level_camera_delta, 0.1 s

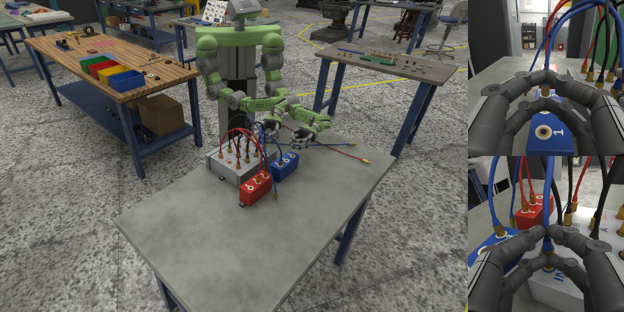R 146 714 1073, -35 29 -89, -93 3 37, 0, tips 18 -8 148, 18 9 148, -18 9 144, -18 -5 144. L 270 704 1021, -68 0 -73, -73 0 68, 0, tips 19 4 144, 18 -5 145, -18 -5 145, -18 4 145. Base. Camera 852, 0 60 80, 100 1 0

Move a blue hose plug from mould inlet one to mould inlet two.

R499505498500500500499t500509496i500486494m500498499r500502499 L500500500t500483488i500529479m500529479r500471479 B500500500
